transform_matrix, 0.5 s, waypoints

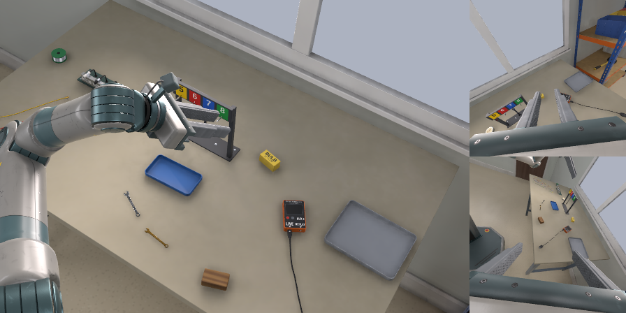R 616 7 335, -16 73 -66, 87 42 26, 128. L 469 562 374, 79 21 -58, 23 -97 -4, 35. Camera 229 -194 1257, 22 59 -78, 96 -28 6
right matrix: -0.466 0.870 -0.161 0.616 0.534 0.422 0.733 0.007 0.705 0.256 -0.661 0.335; gripper: 0.128
left matrix: 0.576 0.226 0.785 0.469 0.097 -0.973 0.209 0.562 0.811 -0.045 -0.583 0.374; gripper: 0.035

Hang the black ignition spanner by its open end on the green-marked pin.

right matrix: -0.467 0.870 -0.160 0.616 0.533 0.421 0.734 0.006 0.705 0.257 -0.661 0.335
left matrix: 0.465 0.624 0.628 0.484 0.349 -0.781 0.518 0.673 0.814 -0.022 -0.581 0.209
